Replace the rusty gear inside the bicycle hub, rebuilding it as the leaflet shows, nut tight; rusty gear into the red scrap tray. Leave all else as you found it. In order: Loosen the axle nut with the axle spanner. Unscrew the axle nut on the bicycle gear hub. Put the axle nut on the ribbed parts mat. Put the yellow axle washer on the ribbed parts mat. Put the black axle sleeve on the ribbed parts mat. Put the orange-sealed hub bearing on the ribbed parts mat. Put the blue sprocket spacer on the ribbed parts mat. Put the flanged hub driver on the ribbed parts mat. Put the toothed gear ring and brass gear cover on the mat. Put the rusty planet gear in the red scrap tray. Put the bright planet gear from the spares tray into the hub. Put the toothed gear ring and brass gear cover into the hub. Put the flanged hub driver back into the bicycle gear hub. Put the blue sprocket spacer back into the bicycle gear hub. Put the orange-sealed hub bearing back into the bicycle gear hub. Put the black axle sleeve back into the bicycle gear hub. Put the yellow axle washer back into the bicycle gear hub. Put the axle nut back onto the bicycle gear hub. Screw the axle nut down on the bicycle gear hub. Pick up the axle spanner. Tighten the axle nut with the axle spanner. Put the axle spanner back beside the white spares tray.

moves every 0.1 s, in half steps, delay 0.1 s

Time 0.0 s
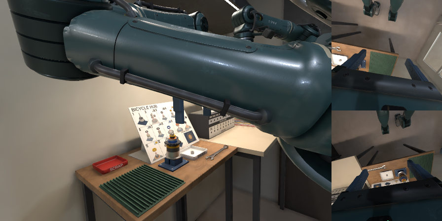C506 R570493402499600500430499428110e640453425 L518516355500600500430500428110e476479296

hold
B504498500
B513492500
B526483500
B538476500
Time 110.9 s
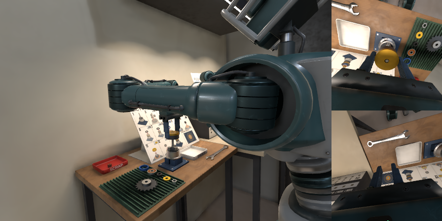C506 R556537475500600500431500428026e630494486 L505550434500600500431500427059e472498367

L500510500
L500510500
L500508500
L500508500
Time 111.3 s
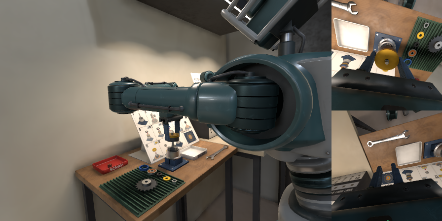C506 R556537475500600500431500428026e629494486 L505552434500600500431500427059e472499367

L500510500
L500498500
hold
hold
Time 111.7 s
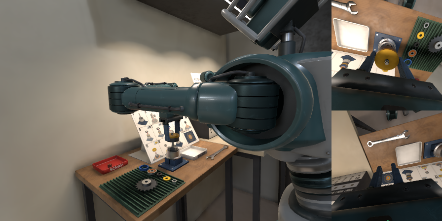C506 R556537475500600500431500428026e629494486 L505552434500600500431500427059e472499367

hold
hold
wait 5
L500500500
L500504500
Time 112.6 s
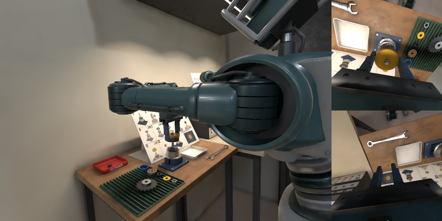C506 R556537475500600500431500428026e629494486 L505552434500600500431500427059e472499367

L500506497
L500506497
L500506500
L500508500
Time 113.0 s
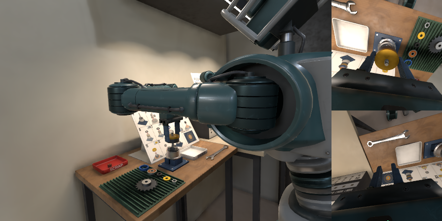C506 R556537475500600500431500428026e629494486 L505554434500600500431500427059e472500367

L500510500
L500510500
L500508500
L500508500
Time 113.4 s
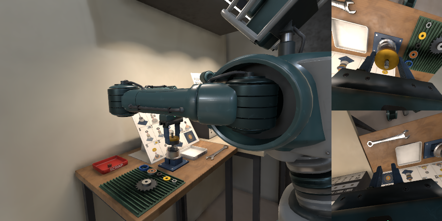C506 R556537475500600500431500428026e629494486 L505556434500600500431500427059e472501367

L500510500
L500510500
L500508500
L500508500
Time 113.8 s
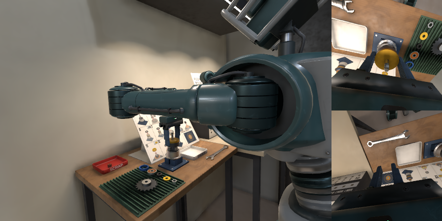C506 R556537475500600500431500428026e629494486 L505558434500600500431500428059e472503367

L500508500
L500508500
L500508500
L500510500
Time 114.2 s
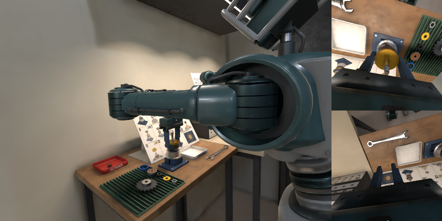C506 R556537475500600500431500428026e629494486 L505560434500600500431500428059e472504367

L501510499
L501508499
L500508500
L500506500
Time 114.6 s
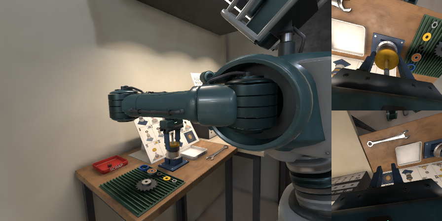C506 R556537475500600500431500428026e629494486 L505563434500600500431500428059e472505367

L500504500500500500510
L500502500500500500509
hold
hold
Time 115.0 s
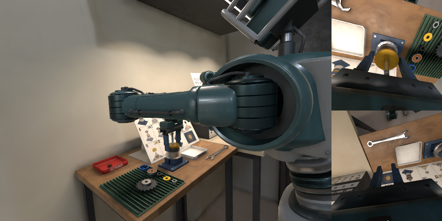C506 R556537475500600500431500428026e629494486 L505564434500600500431500428068e472506367

hold
hold
L500480500
L500460500
L500440500
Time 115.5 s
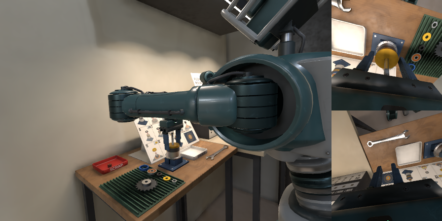C506 R556537475500600500431500428026e629494486 L505561434500600500431500428068e472505367

L501432499e501460499
L500426500
L500430497
L490450482
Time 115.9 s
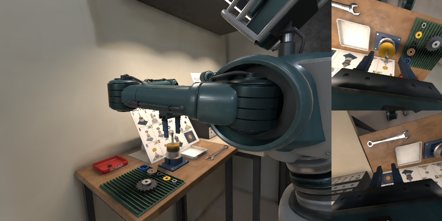C506 R556537475500600500431500428026e629494486 L505547434500600500431500427068e472497367

L478472460
L465496436
L456516420
L453532415
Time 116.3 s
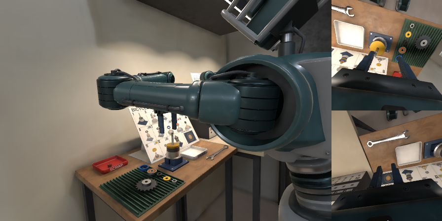C506 R556537475500600500431500428026e629494486 L500542424500600500431500427068e468495359

L454538416e471520405
L456544418e480518408
L456548420500500500477e487524409
L458556423e492528409
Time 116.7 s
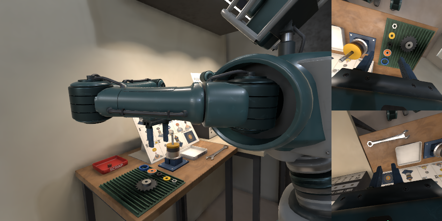C506 R556537475499600500431500428026e630494486 L490551406500600500431500427068e462499339

L460560427e498528415
L464568435e504526421
L468572442
L478564460
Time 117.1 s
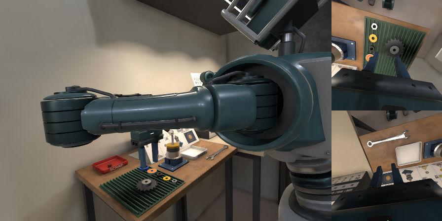C506 R556537475500600500431500428026e630494486 L482564390500600500431501428045e461505320

L487548479499500501500
L496530493
L499516499
hold
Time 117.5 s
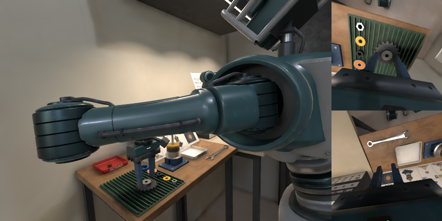C506 R556537475500600500431500428026e629494486 L480573386500600500431500428045e462509314

hold
hold
L500508500
L500518500
L500518500
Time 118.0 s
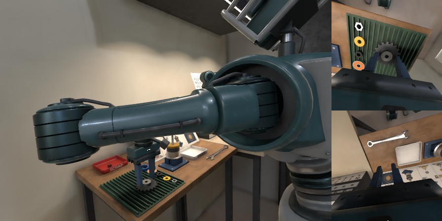C506 R556537475500600500431500428026e629494486 L480575386500600500431500428045e462510314

hold
L500502500
L500502500500500500475
hold
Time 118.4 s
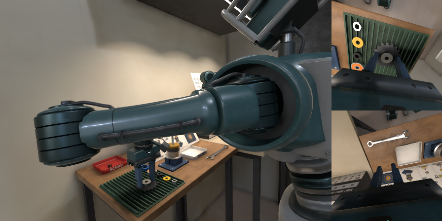C506 R556537475500600500431500428026e629494486 L480577386500600500431500428045e462511314

hold
hold
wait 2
L500486500
L501470501
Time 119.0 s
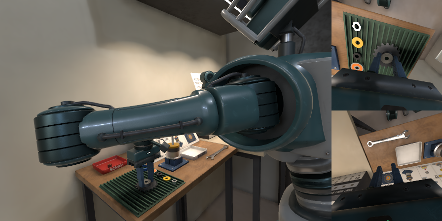C506 R556537475500600500431500428026e629494486 L480577386500600500431500428031e462511314

L504450507
L508436514
L518424533e493466535
L526420550
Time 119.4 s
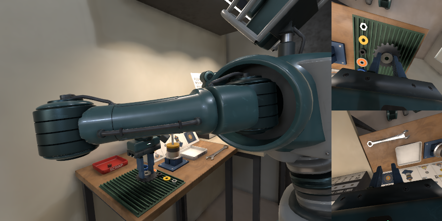C506 R556537475500600500431500428026e629494486 L481568388500600500431500428031e462508315

L535424564
L539432568
L540438573
L542444577
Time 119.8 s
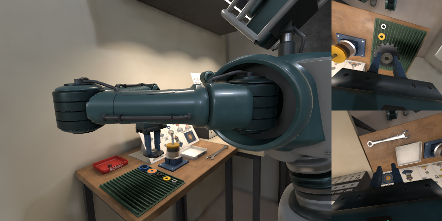C506 R556537475500600500431500428026e629494486 L487552400500600500431499427031e461501331

L543452578
L544456582501500499500e525470588
L546460584
L544468582
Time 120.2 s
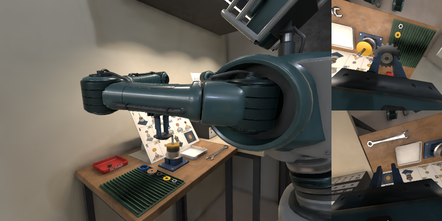C506 R556537475500600500431500428026e629494486 L496541417500600500431500427031e465495350

L539488571
L531506557
L517512531
L504510510
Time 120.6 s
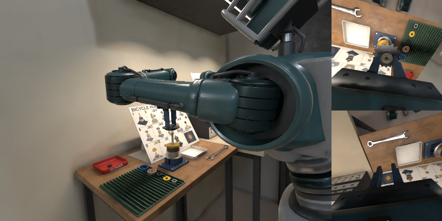C506 R556537475500600500431500428026e629494486 L504538433500600500431500427031e472493366

L499508499
L499508499
L500504500
hold
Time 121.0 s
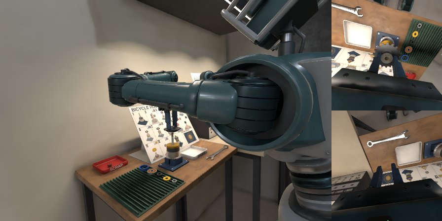C506 R556537475500600500431500428026e629494486 L505540434500600500431500427031e473494367

hold
hold
L500500500
L500504500
L500508500
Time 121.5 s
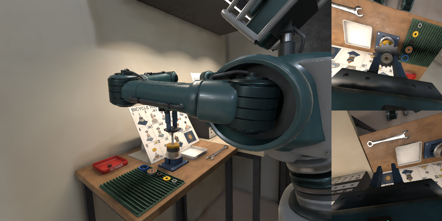C506 R556537475500600500431500428026e629494486 L505541434500600500431500427031e473494367

L501508499
L501508499
L500510500
L500510500
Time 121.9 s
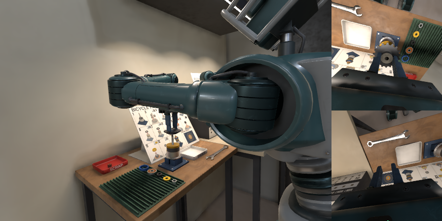C506 R556537475500600500431500428026e629494486 L505543434500600500431500427031e472495367

L500510500
L500510500
L500510500
L500510500
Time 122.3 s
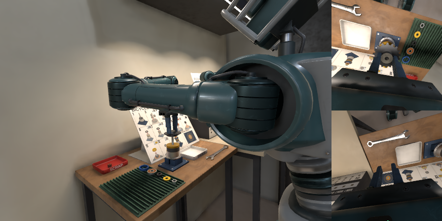C506 R556537475500600500431500428026e629494486 L505545434500600500431500428031e472496367

L500510500
L499510499
L500498500
hold
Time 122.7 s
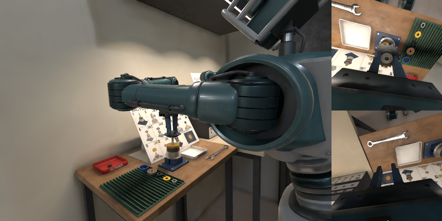C506 R556537475499600500431500428026e629494486 L505546434500600501431500427031e472497367

hold
hold
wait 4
L500498497
hold
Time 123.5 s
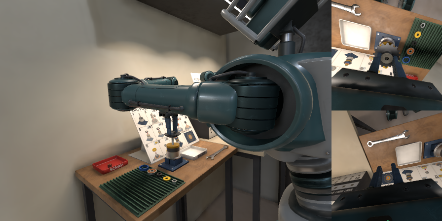C506 R556537475500600500431500428026e629494486 L505546434500600500431500427031e472497367

L500502500
L500504500
L500506500
L500510500
L500498500
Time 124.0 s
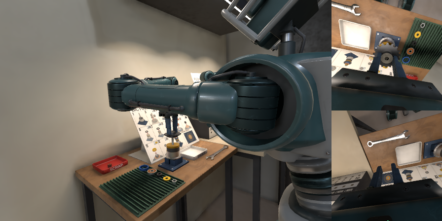C506 R556537475500600500431500428026e629494486 L505546434500600500431500427031e472497367

hold
hold
hold
L500498500
hold
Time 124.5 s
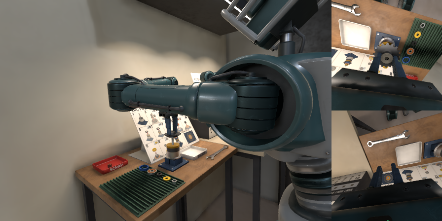C506 R556537475500600500431500428026e629494486 L505546434500600500431500427031e472497367

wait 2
L500498500
hold
L500502500
L500504500
L500506500
L500506500
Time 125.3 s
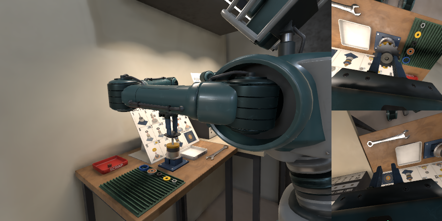C506 R556537475500600500431500428026e629494486 L505547434500600500431500427031e472498367

L500508500
L500508500
L500508500
L500510500
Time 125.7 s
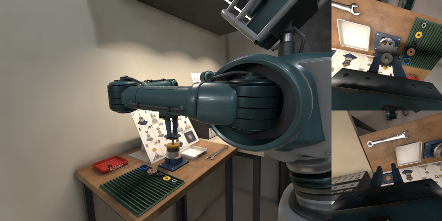C506 R556537475500600500431500428026e629494486 L505549434500600500431500428031e472499367

L500510500
L500510500
L500508500
L500508500
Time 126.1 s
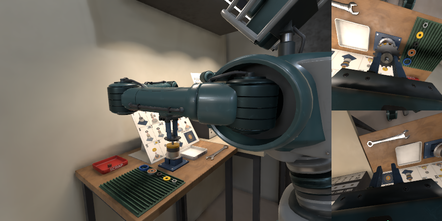C506 R556537475500600500431500428026e629494486 L505551434500600500431500427031e472500367

L500508500
L500510500
L500510500
L500510500
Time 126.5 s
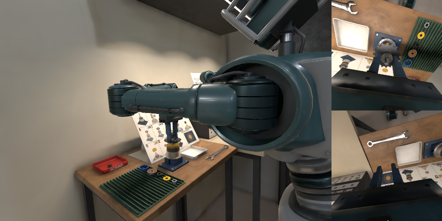C506 R556537475500600500431500428026e629494486 L505553434500600500431500428031e472501367

L500508500
L500506500
L500504500500500500510
L500502500500500500509
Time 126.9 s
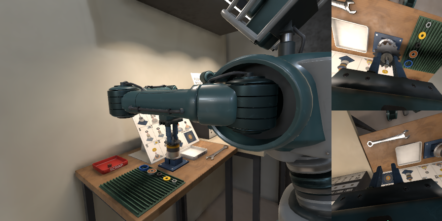C506 R556537475500600500431500428026e629494486 L505555434500600500431500428031e472502367

hold
hold
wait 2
L501480499
L501460499
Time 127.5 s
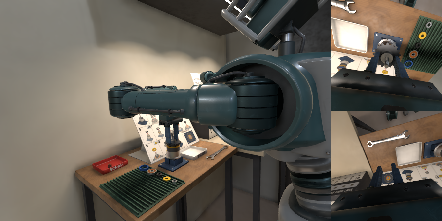C506 R556537475500600500431500428026e629494486 L505556434500600500431500428040e472502367

L500442500
L496438499
L480454491
L461478485e489484477
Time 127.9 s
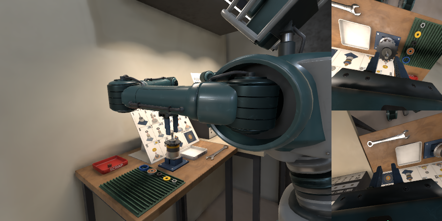C506 R556537475500600500431500428026e629494486 L505545434500600500431500427040e472497367

L439510478
L425536472
L422556472
L427564474500500500514
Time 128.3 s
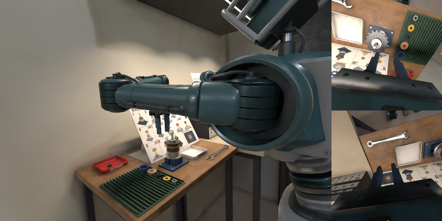C506 R556537475499600500431500428026e630494486 L493545429500600500431500427040e468498359

L435568477
L441572480
L448580481e492532472
L456584484e495530477
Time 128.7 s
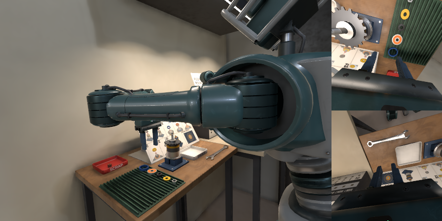C506 R556537475500600500431500428026e630494486 L479560424501600500431500428054e465505351

L473570490
L487552496
L496530499
L500514500
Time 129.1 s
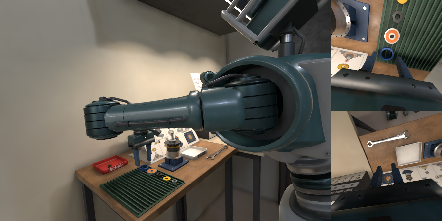C506 R556537475500600500431500428026e629494486 L472575422500600500431500428054e464511348

L500504500
hold
hold
hold
L500510500
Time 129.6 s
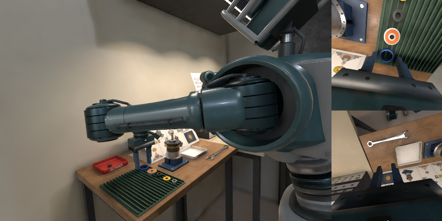C506 R556537475500600500431500428026e629494486 L472577422500600500431500428054e464512348

L501518501
L501516501
L501510501
L500504500
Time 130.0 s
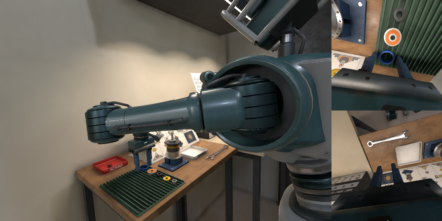C506 R556537475500600500431500428026e629494486 L472580422500600500431500428054e464514348

hold
L500500500500500500476
L500500500
hold
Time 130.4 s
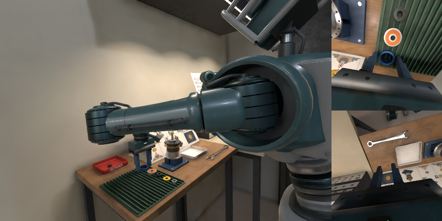C506 R556537475500600500431500428026e629494486 L472580422500600500431500428047e464514348

hold
hold
hold
L500486500
L500470500
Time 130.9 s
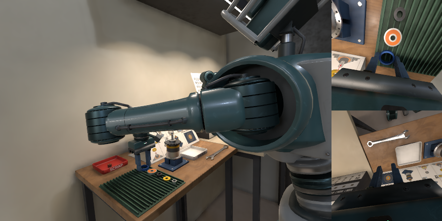C506 R556537475500600500431500428026e629494486 L472580422500600500431500428041e464514348

L504450501
L511438503
L525426509
L538422513e504460521
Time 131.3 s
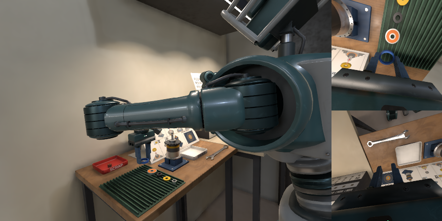C506 R556537475500600500431500428026e629494486 L473571422500600500431500427041e464510348

L548422517e508458528
L554426520e511460531
L561434522
L565438523
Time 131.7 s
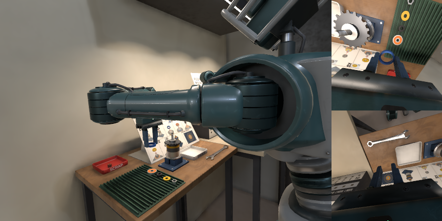C506 R556537475500600500431500428026e629494486 L483554426500600500431500427041e465502353

L572444525
L573452526
L566476525
L554500520
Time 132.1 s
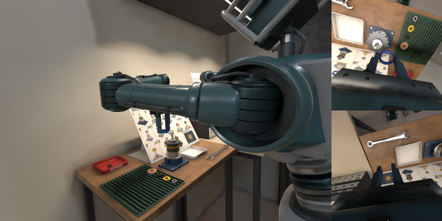C506 R556537475500600500431500428026e629494486 L498542431500600500431500427041e470496362

L531524512
L511540503
L500546500
L497544500
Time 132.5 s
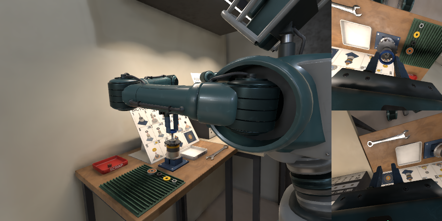C506 R556537475500600500431500428026e629494486 L505545434500600500431500427041e472497367

L499530501
L500516500
hold
hold
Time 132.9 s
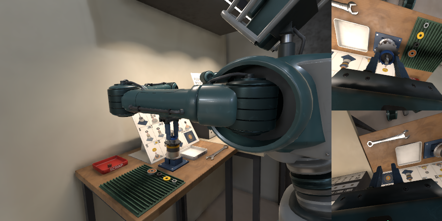C506 R556537475500600500431500428026e629494486 L505552434500600500431500427041e472501367

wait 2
L500500500
L500504500
L500506500
L500508500
L500508500
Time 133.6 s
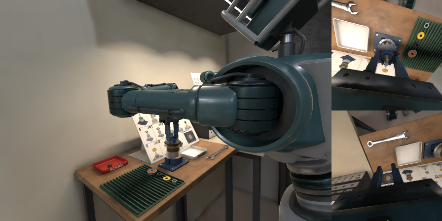C506 R556537475500600500431500428026e629494486 L505553434500600500431500427041e472502367

L500510500
L500508500
L500506500
L500504500e500494500
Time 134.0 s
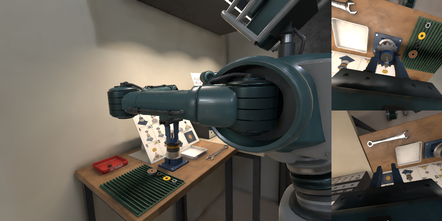C506 R556537475500600500431500428026e629494486 L505555434500600500431500427041e472503367

L500504500500500500510
L500502500500500500509
hold
hold
